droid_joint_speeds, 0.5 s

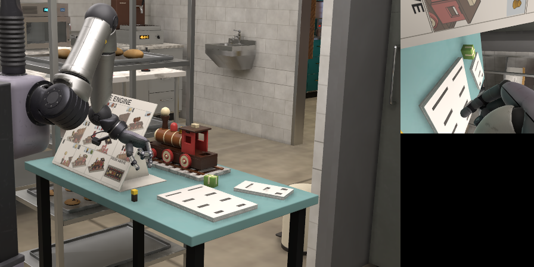R joints 146 -3 18 138 -93 -57 118, 353 -204 105, -26 -53 -81, 90 -44 0, 16, tips 13 19 104, 13 60 105, 6 36 62, -8 34 55. Torso joints 829. Base. Camera -1095 -1258 615, 84 50 -22, 51 -86 2

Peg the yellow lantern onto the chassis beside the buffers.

[-0.19, -0.13, 0.04, -0.02, 0.01, -0.05, 0.20, 0.80, 0.000, 0.000, 0.000, 0.000, 0.000, 0.000, 0.000, 0.000, 0.000, 0.000, 0.000, 0.000, 0.000, 0.000, 0.000, 0.000]
